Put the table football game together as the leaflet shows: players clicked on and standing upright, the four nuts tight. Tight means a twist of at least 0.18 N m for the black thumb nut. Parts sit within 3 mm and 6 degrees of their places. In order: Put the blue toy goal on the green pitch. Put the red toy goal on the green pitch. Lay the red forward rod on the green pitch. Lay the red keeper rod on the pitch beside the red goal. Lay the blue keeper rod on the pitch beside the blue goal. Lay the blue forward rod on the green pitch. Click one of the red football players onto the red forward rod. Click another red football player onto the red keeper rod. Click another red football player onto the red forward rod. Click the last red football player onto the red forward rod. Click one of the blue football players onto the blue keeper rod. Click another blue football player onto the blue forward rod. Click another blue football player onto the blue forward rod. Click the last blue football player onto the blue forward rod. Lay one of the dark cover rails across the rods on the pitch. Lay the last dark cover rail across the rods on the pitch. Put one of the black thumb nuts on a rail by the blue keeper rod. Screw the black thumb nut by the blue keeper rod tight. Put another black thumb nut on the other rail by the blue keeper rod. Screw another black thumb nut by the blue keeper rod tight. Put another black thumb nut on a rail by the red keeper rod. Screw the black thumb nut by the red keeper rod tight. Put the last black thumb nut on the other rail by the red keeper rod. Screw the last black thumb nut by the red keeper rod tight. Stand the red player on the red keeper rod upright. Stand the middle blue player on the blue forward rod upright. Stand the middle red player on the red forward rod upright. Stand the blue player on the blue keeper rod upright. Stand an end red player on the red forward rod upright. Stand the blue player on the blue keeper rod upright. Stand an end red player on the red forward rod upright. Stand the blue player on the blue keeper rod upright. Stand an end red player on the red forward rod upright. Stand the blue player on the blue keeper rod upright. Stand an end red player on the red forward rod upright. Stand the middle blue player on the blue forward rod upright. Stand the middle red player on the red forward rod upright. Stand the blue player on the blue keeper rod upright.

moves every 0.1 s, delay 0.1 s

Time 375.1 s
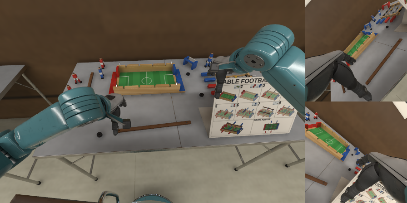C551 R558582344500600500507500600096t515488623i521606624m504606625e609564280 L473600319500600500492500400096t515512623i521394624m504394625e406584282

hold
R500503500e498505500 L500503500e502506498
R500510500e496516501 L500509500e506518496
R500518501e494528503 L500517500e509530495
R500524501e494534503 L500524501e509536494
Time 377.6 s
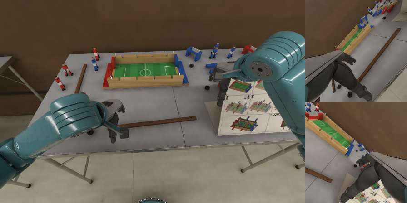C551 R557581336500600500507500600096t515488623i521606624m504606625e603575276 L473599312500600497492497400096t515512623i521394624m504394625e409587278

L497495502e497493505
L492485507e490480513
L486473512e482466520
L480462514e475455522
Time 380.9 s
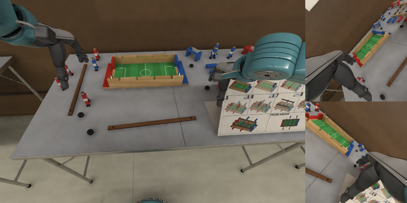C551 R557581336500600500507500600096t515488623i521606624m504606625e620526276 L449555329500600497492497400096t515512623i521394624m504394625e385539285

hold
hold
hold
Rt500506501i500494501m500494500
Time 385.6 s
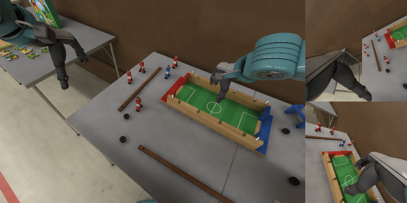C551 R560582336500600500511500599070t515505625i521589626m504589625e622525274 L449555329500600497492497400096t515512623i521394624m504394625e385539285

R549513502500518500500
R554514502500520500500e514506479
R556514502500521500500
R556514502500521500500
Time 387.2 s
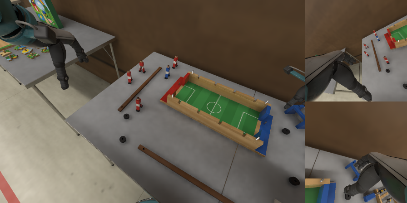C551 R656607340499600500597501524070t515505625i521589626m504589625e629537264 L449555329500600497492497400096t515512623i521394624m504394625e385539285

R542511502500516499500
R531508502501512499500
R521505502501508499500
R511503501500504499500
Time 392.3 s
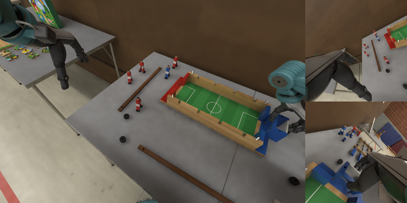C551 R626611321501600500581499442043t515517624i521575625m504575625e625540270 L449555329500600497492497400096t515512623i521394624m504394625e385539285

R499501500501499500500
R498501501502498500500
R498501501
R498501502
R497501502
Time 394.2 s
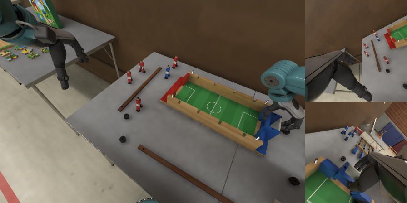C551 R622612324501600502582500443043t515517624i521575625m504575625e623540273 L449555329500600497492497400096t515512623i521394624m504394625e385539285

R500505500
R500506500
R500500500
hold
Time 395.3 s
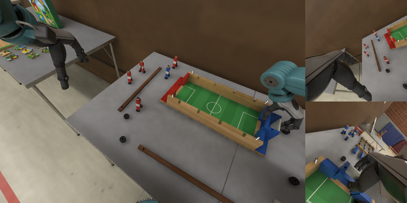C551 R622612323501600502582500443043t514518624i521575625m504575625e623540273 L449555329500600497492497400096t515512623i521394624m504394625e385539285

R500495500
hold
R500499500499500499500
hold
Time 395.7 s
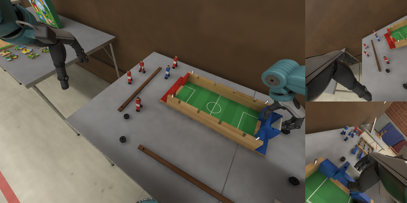C551 R622611323501600501582500443043t514518624i521575625m504575625e623540273 L449555329500600497492497400096t515512623i521394624m504394625e385539285

hold
hold
R500500500500500501500
R501501500499501502500
R501502500498502502500t503520496
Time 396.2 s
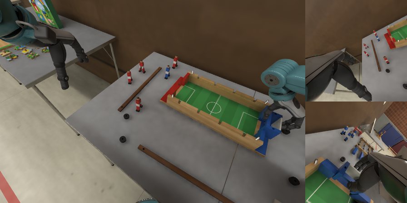C551 R622611324500600500582500443043t514518624i521575625m504575625e622540274 L449555329500600497492497400096t515512623i521394624m504394625e385539285

R500502500
R500503500
R500504500
R500505500
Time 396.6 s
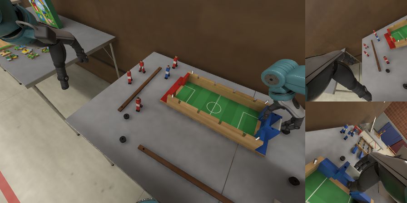C551 R622613323499600499581500442043t515517624i521575625m504575625e622540274 L449555329500600497492497400096t515512623i521394624m504394625e385539285

R500506501
R500506501
R500506500
R499506500
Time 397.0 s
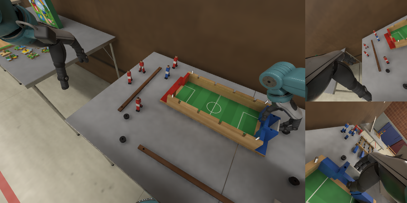C551 R622615324499600499581500442043t515517624i521575625m504575625e621542275 L449555329500600497492497400096t515512623i521394624m504394625e385539285

R499506500
R500506500
R500505500
hold
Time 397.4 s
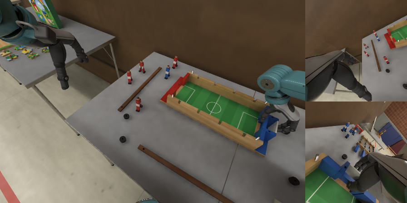C551 R622617324499600499581500442043t515518624i521575625m504575625e621543275 L449555329500600497492497400096t515512623i521394624m504394625e385539285

hold
R500500500
hold
hold
hold
R500500500
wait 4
R500501500t500511499i500493499m500496500
R500502500t500501500i500499500m500499500
R500503500t500499500i500501500m500501500
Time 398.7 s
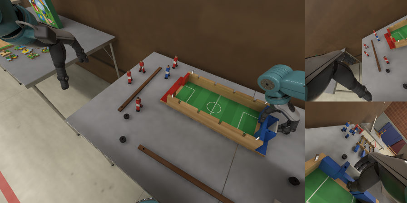C551 R622617324499600499581500442045t515516624i521576625m504576625e621543275 L449555329500600497492497400096t515512623i521394624m504394625e385539285

Rt500499500i500502500m500502500
Rt500499500i500502500m500502500
Rt500498500i500502500m500503500
Rt500493500i500507500m500507500
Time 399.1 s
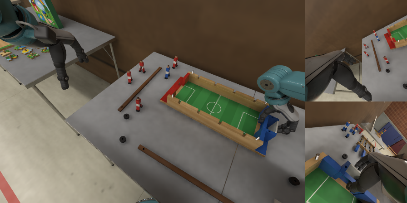C551 R622618323499600499581500442049t515515624i521578625m504578625e621543275 L449555329500600497492497400096t515512623i521394624m504394625e385539285

Rt500489500i500511500m500511500
hold
Rt500495500i500505500
hold
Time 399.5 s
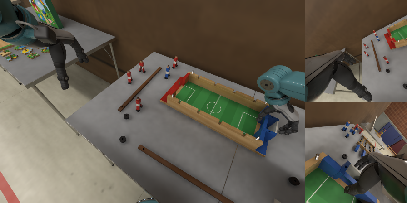C551 R622618323499600499581500442071t515504624i521589626m504589625e621543275 L449555329500600497492497400096t515512623i521394624m504394625e385539285

hold
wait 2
R501494500
R505483499
R517476495500499500500
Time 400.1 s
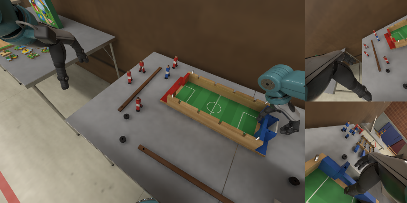C551 R624613323499600499582500442071t515504624i521589626m504589625e622541274 L449555329500600497492497400096t515512623i521394624m504394625e385539285

R537477488500498500500
R554482483500498500500
R562487480500498500500
R565489480501498500500e516492470
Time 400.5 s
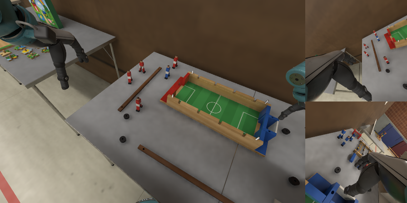C551 R647606316499600499583500445071t515504624i521589626m504589625e630538263 L449555329500600497492497400096t515512623i521394624m504394625e385539285

R565491479501497499500e513493473
R565492479e509495478
R565493479500498499500
R561494481501497499500
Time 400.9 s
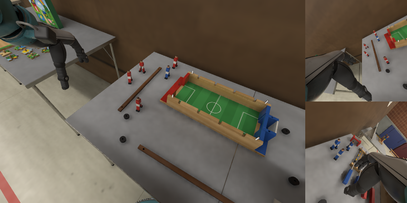C551 R674603308499600500585501447071t515504624i521589626m504589625e634536253 L449556329500600497492497400096t515512623i521394624m504394625e385539285

R554498484
R543503487500498499500
R529508491
R517509496
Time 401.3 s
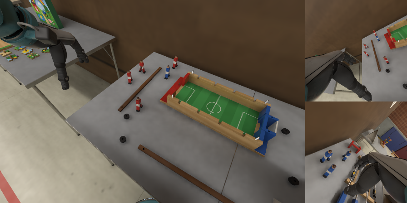C551 R690604302499600500586500450071t515504624i521589626m504589625e634537253 L449556329500600497492497400096t515512623i521394624m504394625e385539285

R507506499
hold
hold
hold
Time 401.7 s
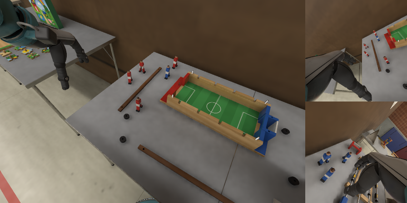C551 R691605302500600500586500450071t515504624i521589626m504589625e634538254 L449556329500600497492497400096t515512623i521394624m504394625e385539285

B499499501
B495493502
B489486505
B483478508
B478470511
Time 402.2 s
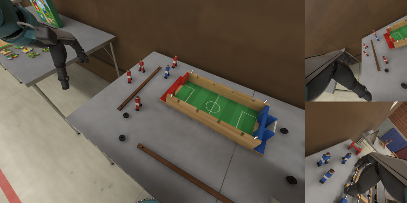C551 R691605302500600500586500450071t515504624i521589626m504589625e635538253 L449556329500600497492497400096t515512623i521394624m504394625e386539283

B474463513
B470458515
B466454516
B463451518
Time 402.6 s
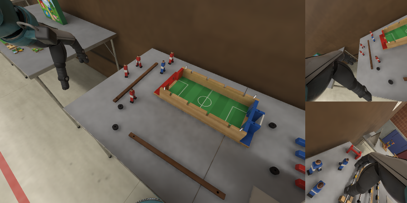C551 R691605302500600500586500450071t515504624i521589626m504589625e634538254 L449556329500600497492497400096t515512623i521394624m504394625e385539284

B462448519
B461446519
B461446519
B462448519
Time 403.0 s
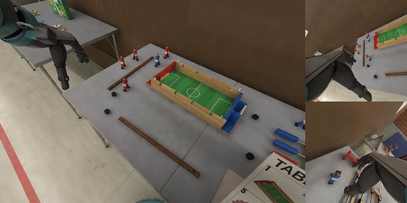C551 R691605302500600500586500450071t515504624i521589626m504589625e636538252 L449556329500600497492497400096t515512623i521394624m504394625e387539281

B463450518
B466453517
R500500500 B469458515
B473464513
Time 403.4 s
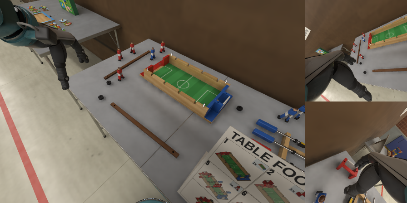C551 R691606303500600500586500450071t515504624i521589626m504589625e633538254 L449556329500600497492497400096t515512623i521394624m504394625e384539285

B478470511
B483477508
B489485505
B495493503
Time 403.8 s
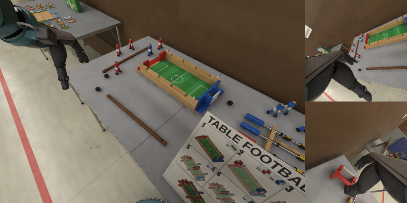C551 R691606303500600500586500450071t515504624i521589626m504589625e633538254 L449556329500600497492497400096t515512623i521394624m504394625e384539285

hold
hold
hold
hold
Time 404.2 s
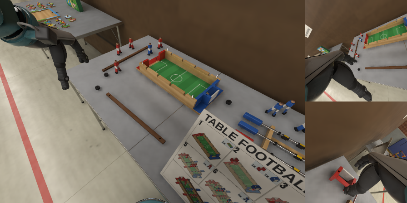C551 R691605302500600500586500450071t515504624i521589626m504589625e634538254 L449556329500600497492497400096t515512623i521394624m504394625e385539285

hold
hold
hold
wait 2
R502510498
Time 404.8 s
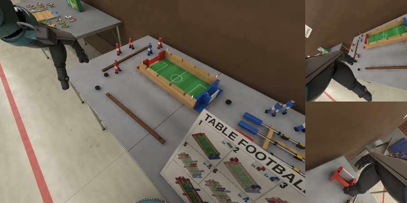C551 R691605302500600500586500450071t515504624i521589626m504589625e634538254 L449556329500600497492497400096t515512623i521394624m504394625e385539285

R504521497
R504528497
R503530498
R502525499
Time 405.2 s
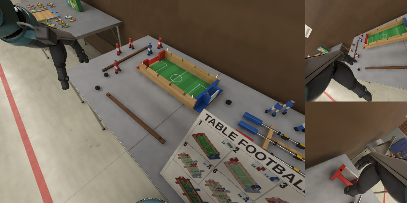C551 R693616301500600500586500450071t515504624i521589626m504589625e632543257 L449556329500600497492497400096t515512623i521394624m504394625e385539285

R501517499
R500509500
hold
hold
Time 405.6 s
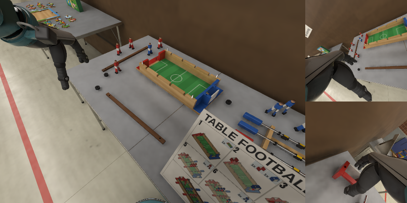C551 R693621301500600500586500450071t515504624i521589626m504589625e631546259 L449556329500600497492497400096t515512623i521394624m504394625e385539285

hold
Rt500505500i500496500m501495500
hold
Rt500505500i500496500m500495500
Rt500504500i500496500m500495500
Rt500504500i500496500m500495500
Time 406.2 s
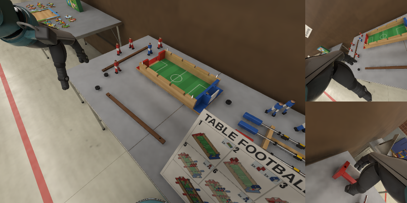C551 R693621301500600500586500450061t515509624i521585626m504584626e631546259 L449556329500600497492497400096t515512623i521394624m504394625e385539285

Rt500504500i500496500m500495500
Rt500504500i500495500m500495500
Rt500504500i500495500m500495500
Rt500504500i500495500m500495500
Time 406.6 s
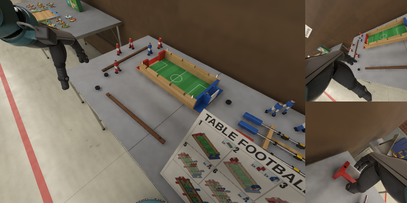C551 R693621301500600500586500450050t515514624i521579626m504577626e631546259 L449556329500600497492497400096t515512623i521394624m504394625e385539285

Rt500504500i500495500m500494500
Rt500499500i500494500m500500499
Rt500503499i500498499m500498499
Rt501512499i500495499m500496499
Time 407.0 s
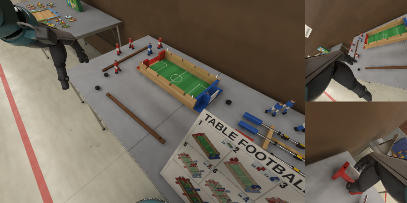C551 R693621301500600500586500450046t515513625i521574626m504575625e631546259 L449556329500600497492497400096t515512623i521394624m504394625e385539285

Rt501520497i500491498m500494499
R500492500t501521496i500488497m500493498
R500478500t501521496i499487497m500491498
R497462502500496500500
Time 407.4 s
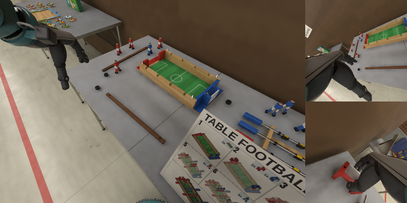C551 R693617301500600500586500450043t515516624i521574625m504574625e632544257 L449556329500600497492497400096t515512623i521394624m504394625e385539285

R491450507500490500500
R485450512500483500500
R479461517500476500500
R475475522500470500500
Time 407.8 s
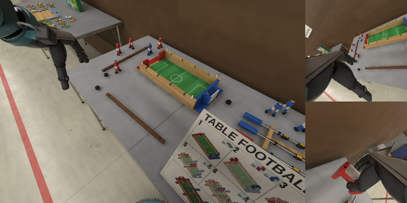C551 R687598306501600500596499471043t515516624i520574625m504574625e636536246 L449556329500600497492497400096t515512623i521394624m504394625e385539285

R472486524500468500500
R471493524500467501500
R471495524500466501500
R471495524500466501500
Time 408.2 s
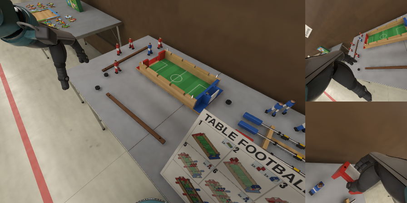C551 R675593316501600500598500520043t515516624i520574625m504574625e637535239 L449556329500600497492497400096t515512623i521394624m504394625e385539285

R471495524500467500500
R471495525501467500500
R471495524501467501500
R472495524500467501500e501495502
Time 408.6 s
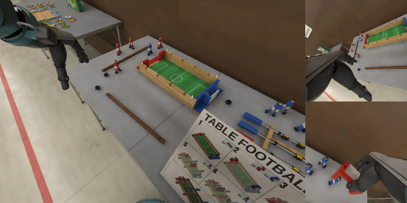C551 R663591326500600500577500564043t515516624i520574625m504574625e638535238 L449556329500600497492497400096t515512623i521394624m504394625e385539285

R472495524500466500500
R474494523501468500500
R476496520500472501500
R481496516500478501500
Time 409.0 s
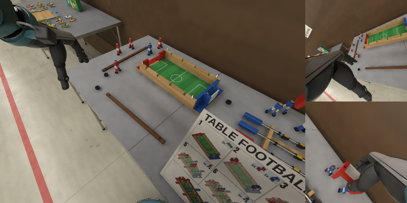C551 R652589335500600500545500589043t515516624i520574625m504574625e637533241 L449556329500600497492497400096t515512623i521394624m504394625e385539285

R486497512500483500500
R491498507500489500500
hold
R499500501
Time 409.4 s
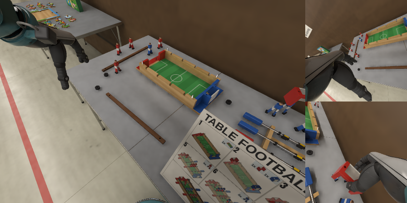C551 R647588339500600500524500597043t515516624i520574625m504574625e637533244 L449556329500600497492497400096t515512623i521394624m504394625e385539285

hold
hold
B501502500
B505506502
B510513504
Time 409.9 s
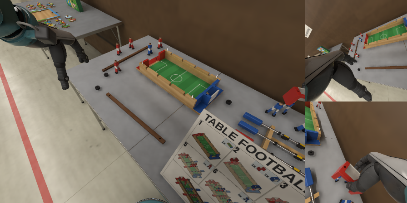C551 R647588339500600500525500597043t515516624i520574625m504574625e636533244 L449555329500600497492497400096t515512623i521394624m504394625e384539285

Rt500521496i500487498m501491497 B516520506
B520526508
B525532510
B529537511
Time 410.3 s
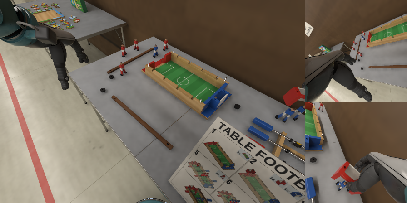C551 R647588339500600500525500597043t514516624i521574625m504574625e636533244 L449556329500600497492497400096t515512623i521394624m504394625e384539285

B532541512
B535545514
B537549515
B539552515
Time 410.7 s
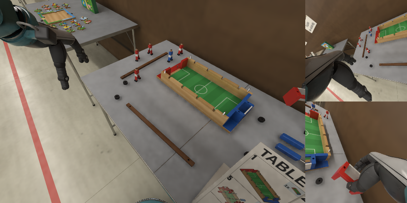C551 R647588339500600500525500597043t514516624i521574625m505574625e633533247 L449556329500600497492497400096t515512623i521394624m504394625e381539287

B541553516
B542554517
B541554517
B541554516
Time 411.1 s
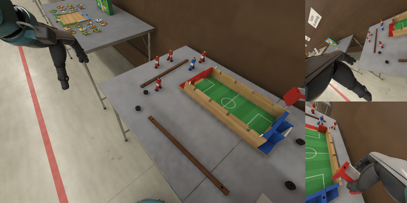C551 R647588339500600500525500597043t514516624i521574625m505574625e633533247 L449556329500600497492497400096t515512623i521394624m504394625e381539286

B540552515
B538549515
B535546514
R501499499501500500500 B532542513
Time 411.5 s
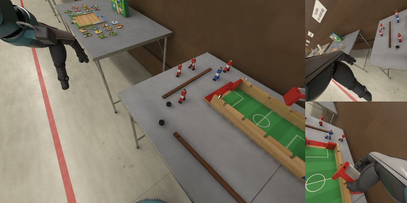C551 R647588339500600500525500597043t514516624i521574625m505574625e634533246 L449556329500600497492497400096t515512623i521394624m504394625e382539286

B528537511
B525532510
B521526508
B516520506
